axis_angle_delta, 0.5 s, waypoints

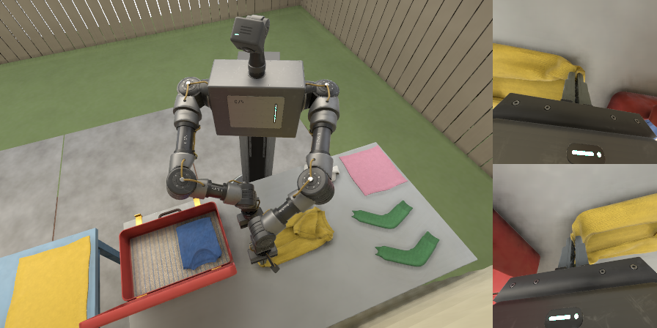R 468 6 58, 28 12 -95, -41 91 0, 4. L 595 54 59, 10 4 -99, 37 -93 0, 3. Base. Camera 849 35 1146, -57 -7 -82, -7 100 -3

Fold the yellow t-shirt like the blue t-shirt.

right position: -1.7 4.0 2.7; rotation: -0.01 0.25 0.97 2.0; gripper: 0.2
left position: -1.3 2.8 2.6; rotation: -0.11 0.42 -0.90 4.5; gripper: 0.1
base: 0.0 0.0 0.0
